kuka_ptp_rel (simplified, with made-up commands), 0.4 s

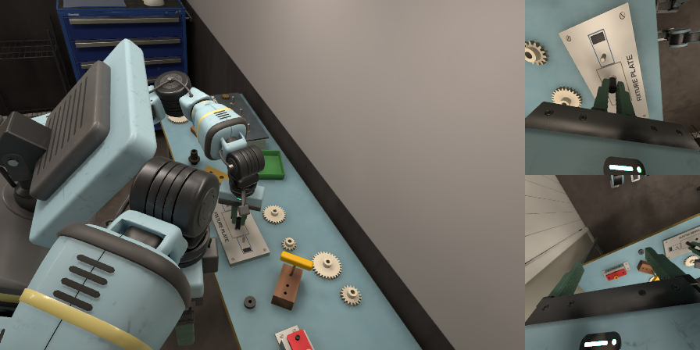R joints 4 138 69 105 -42 102 -120, 378 -210 309, 0 0 -100, 0 100 0, 110. L joints 141 30 -104 98 -74 84 -45, 521 127 59, -1 0 -100, -94 34 1, 14. Torso joints 332. Base. Camera 390 -459 777, 22 71 -67, 98 -19 11

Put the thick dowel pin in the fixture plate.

R: PTP_REL {A1 -0.04, A2 0.06, A3 -0.01, A4 -0.05, A5 -0.01, A6 -0.01, A7 -0.01}
L: PTP_REL {A1 -0.43, A2 0.17, A3 -0.21, A4 0.30, A5 -0.45, A6 -0.42, A7 0.12}
L: GRIP(0.1)
